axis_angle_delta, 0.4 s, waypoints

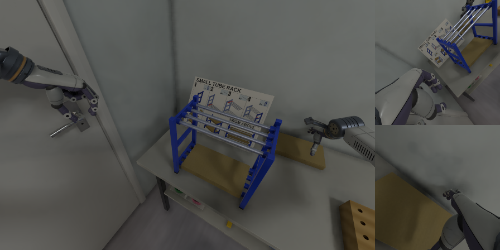R 630 -601 70, -2 1 -100, 87 -49 -3, 96, tips 15 -37 107, 21 130 107, 4 130 108, -13 131 105, -30 124 85. L 469 287 379, 0 0 -100, -71 71 0, 30, tips 15 -24 125, 24 -69 125, 6 -69 125, -10 -40 66, -21 -40 59. Base. Camera 134 0 632, 75 0 -66, 0 -100 0

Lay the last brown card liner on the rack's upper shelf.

right position: -0.2 0.2 -3.3; rotation: 0.82 -0.52 -0.24 0.1; thumb: 0.0 0.0 -0.1; index: 0.0 0.0 0.0; middle: 0.0 0.0 0.0; ring: 0.0 0.0 0.0; little: 0.0 0.1 -0.1
left rotation: -0.62 0.69 0.36 0.5; thumb: 0.0 0.1 0.0; index: 0.0 0.0 0.0; middle: 0.0 -0.1 -0.1; ring: 0.0 0.0 0.0; little: 0.0 0.0 0.0
base: 0.0 0.0 0.0
